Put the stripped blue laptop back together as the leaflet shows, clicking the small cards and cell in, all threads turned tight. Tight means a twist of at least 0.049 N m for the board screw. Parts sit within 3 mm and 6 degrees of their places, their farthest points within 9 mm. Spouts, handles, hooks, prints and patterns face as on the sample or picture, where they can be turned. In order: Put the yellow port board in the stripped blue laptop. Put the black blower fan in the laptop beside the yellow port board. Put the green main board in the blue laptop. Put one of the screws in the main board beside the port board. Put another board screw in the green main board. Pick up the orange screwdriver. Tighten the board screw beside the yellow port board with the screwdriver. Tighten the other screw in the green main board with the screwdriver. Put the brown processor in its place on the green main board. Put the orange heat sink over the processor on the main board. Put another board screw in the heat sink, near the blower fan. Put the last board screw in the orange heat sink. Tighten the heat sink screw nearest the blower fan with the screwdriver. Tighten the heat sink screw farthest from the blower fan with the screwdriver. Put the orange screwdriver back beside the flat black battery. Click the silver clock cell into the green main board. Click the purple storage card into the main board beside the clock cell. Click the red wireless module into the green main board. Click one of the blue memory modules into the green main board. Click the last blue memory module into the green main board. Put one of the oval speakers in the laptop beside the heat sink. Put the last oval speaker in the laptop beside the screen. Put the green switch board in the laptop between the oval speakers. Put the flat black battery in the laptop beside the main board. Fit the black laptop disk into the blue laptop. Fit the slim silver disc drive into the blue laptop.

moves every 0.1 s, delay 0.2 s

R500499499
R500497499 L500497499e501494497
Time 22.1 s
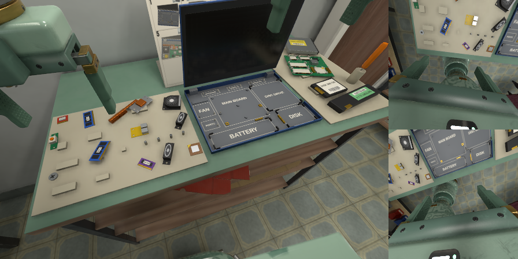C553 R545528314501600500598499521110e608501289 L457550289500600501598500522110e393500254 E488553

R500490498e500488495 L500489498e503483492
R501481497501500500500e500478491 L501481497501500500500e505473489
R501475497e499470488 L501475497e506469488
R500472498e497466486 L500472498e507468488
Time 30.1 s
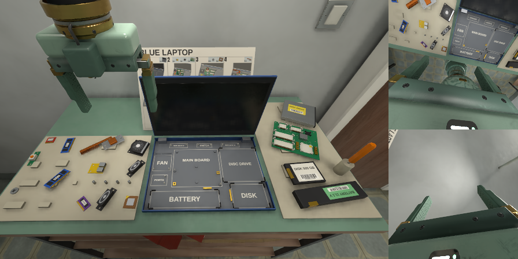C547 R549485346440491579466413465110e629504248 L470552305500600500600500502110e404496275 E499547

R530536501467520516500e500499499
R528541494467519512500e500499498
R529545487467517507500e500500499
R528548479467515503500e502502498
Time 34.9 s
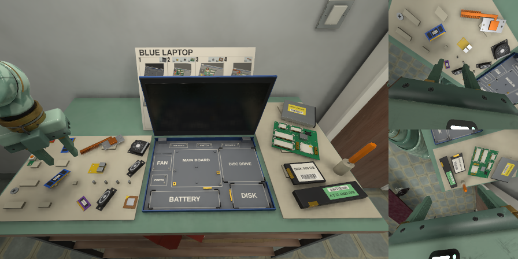C547 R601549304500600500498500600110e636516243 L418596308500600499587500549044e372530254 E499547

L512531514501454500500
L514533516501458500500
L512530513501469500500
L509525509501480500500
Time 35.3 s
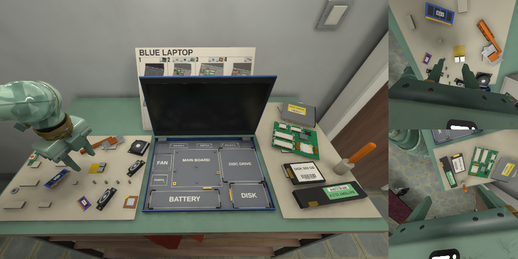C547 R601549304500600500498500600110e636516243 L423609313500600500534500594044e376531264 E499547

L504516505501490500500
L501508502
hold
hold
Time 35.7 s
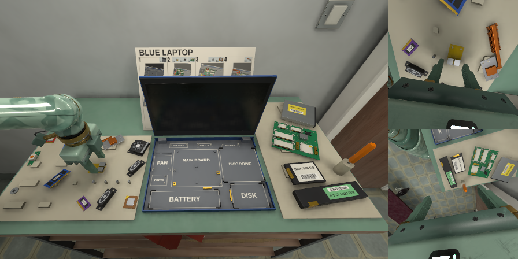C547 R601549304500600500498500600110e636516243 L427620318500600500501500600044e381534271 E499547

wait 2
L500502500
L500504500
L500506500499500500500
L499508500
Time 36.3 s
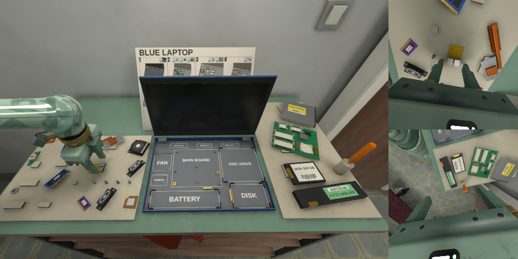C547 R601549304500600500498500600110e636516243 L427621318500600501501499600044e381534272 E499547

L499508500
L500507499
L501505499
L500503500
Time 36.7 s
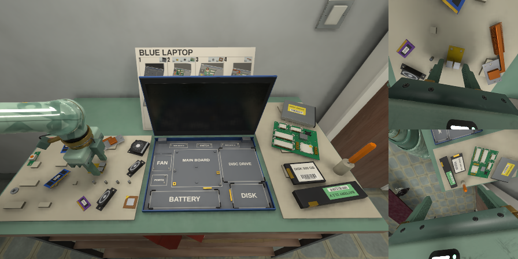C547 R601549304500600500498500600110e636516243 L427624318500600500501500600044e382536272 E499547

L500501500
hold
L500500500500500500460
L500499500500500500460
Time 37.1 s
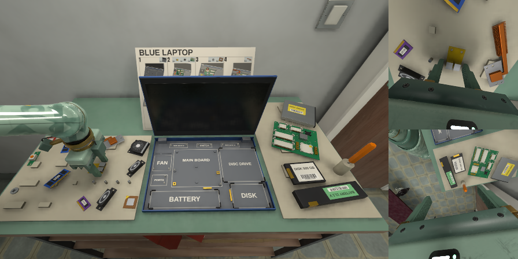C547 R601549304500600500498500600110e636516243 L427626318500600500501500600044e382537273 E499547

L500499500500500500464
hold
hold
L500500499
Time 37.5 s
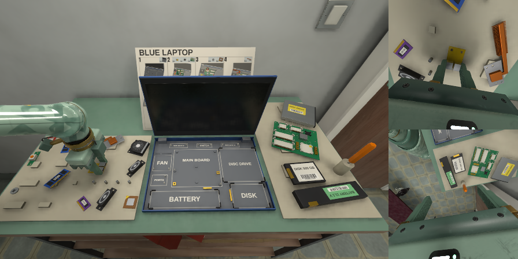C547 R601549304500600500498500600110e636516243 L427626318500600500501500600031e382537273 E499547

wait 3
L500497500
L500494500
L501489499500501500500
L504486498500505500500
L512483497500515500500
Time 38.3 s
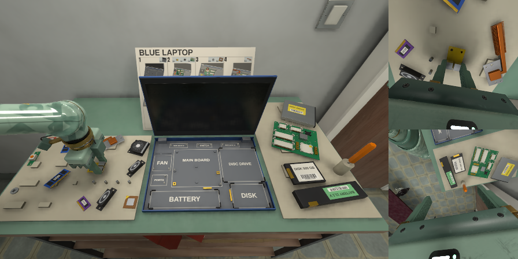C547 R601549304500600500498500600110e636516243 L427625318500600500502500600031e382536273 E499547

L520481496500525500500
L526483494500535499500
L527486493500542499500
L523492494500546500500
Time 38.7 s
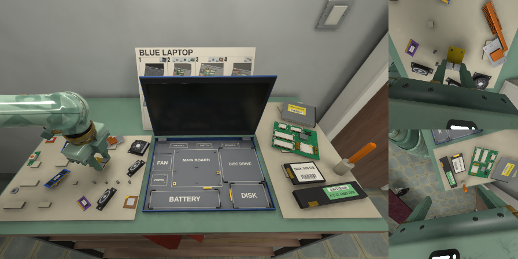C547 R601549304500600500498500600110e636516243 L433617317500600500529500596031e383534273 E499547

L520497495500546500500
L518499496500546499500
L516499496500546499500
L516500495500546500500
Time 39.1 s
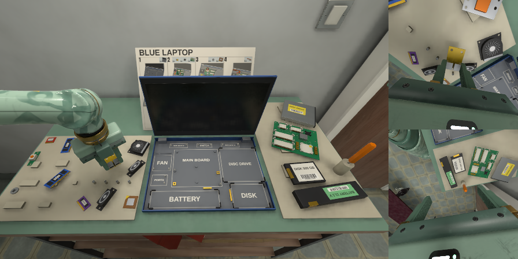C547 R601549304500600500498500600110e636516243 L443614314500600500583500555031e386534277 E499547

L516500496500546500500
L516500496500547500500
L517499496500547499500
L516500496500546500500
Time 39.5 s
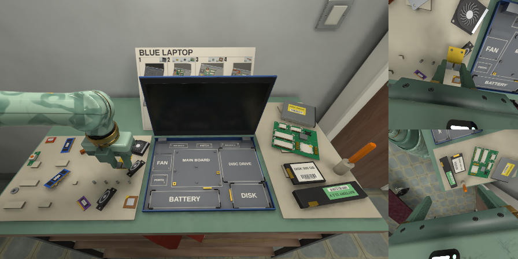C547 R601549304500600500498500600110e636516243 L450614313500600500599500489031e389536280 E499547

L516500496500546500500
L519502495500546500500
L522505494500546499500
L526510493500544499500
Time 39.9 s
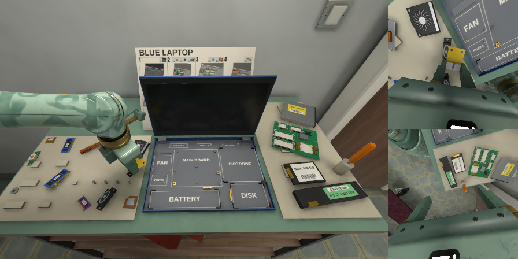C547 R601549304500600500498500600110e636516243 L458614311500600500569500427031e393539284 E499547

L528513493500540500500
L522515495501530500500
L514514497501518499500
L506510498500508499500
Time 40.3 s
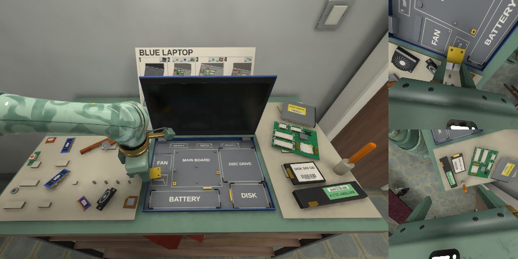C547 R601549304500600500498500600110e636516243 L468618309500600500519500402031e401545290 E499547

L502506499
hold
L500500499
hold
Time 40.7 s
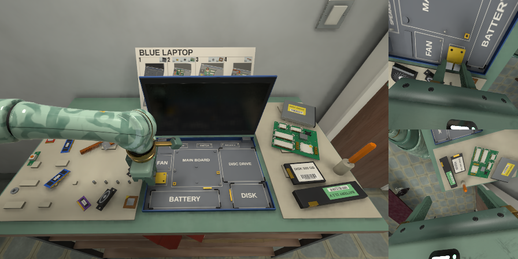C547 R601549304500600500498500600110e636516243 L471623308501600500502500400031e404549291 E499547

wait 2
L500500500
L500501500
L500502500501501500500
L500503500
L500504499
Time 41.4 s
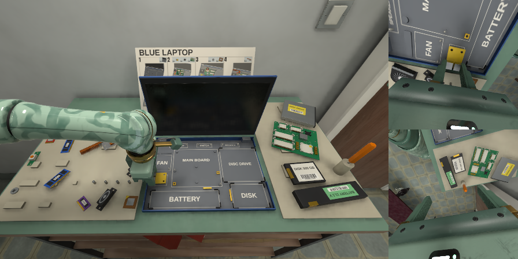C547 R601549304500600500498500600110e636516243 L471624308501600500502500400031e403549291 E499547

L500504499
L500504500
L499504500
L499503500
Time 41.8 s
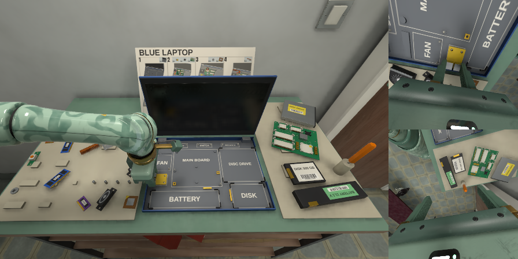C547 R601549304500600500498500600110e636516243 L471625308501600501502501400031e404550291 E499547

L499502500
L499501500500500501500
hold
hold
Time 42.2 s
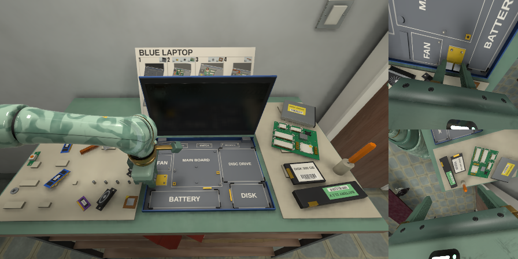C547 R601549304500600500498500600110e636516243 L471627308501600501502501400031e404551291 E499547

L499500500500500500510
L499499500500500500507
hold
hold
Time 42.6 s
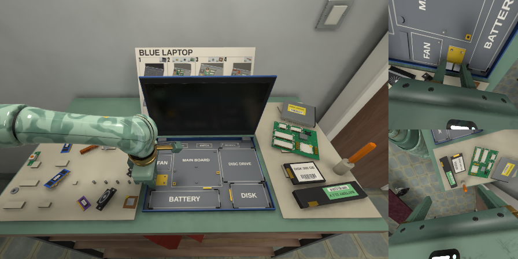C547 R601549304500600500498500600110e636516243 L471627308500600501502501400041e404551291 E499547

hold
hold
hold
L500497499
L500494499
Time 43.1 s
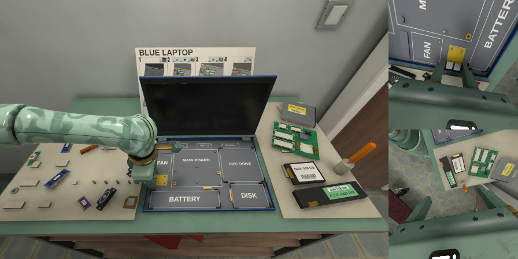C547 R601549304500600500498500600110e636516243 L471627308500600501502501400038e404551291 E499547

L500490501500501500500
L498486503500504500500
L494482510500512500500
L490480518500521500500
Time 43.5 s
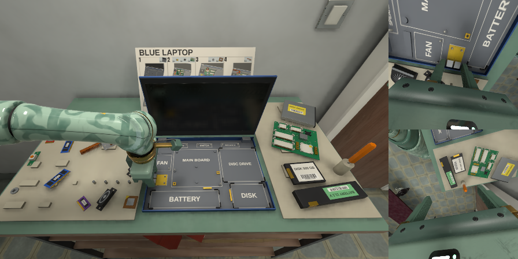C547 R601549304500600500498500600110e636516243 L471623309500600501500501400038e403550291 E499547

L486483523500532500500
L485487525500540500529
L487492522500543500500
L489497518500544500500
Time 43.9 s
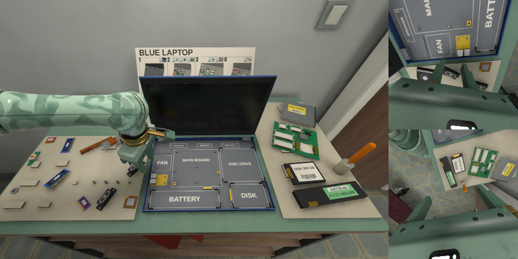C547 R601549304500600500498500600110e636516243 L466616317501600501463501407041e401546290 E499547

L490499515500544500500
L491500515500544500500
L490501517501544500500
L489502519501544500500
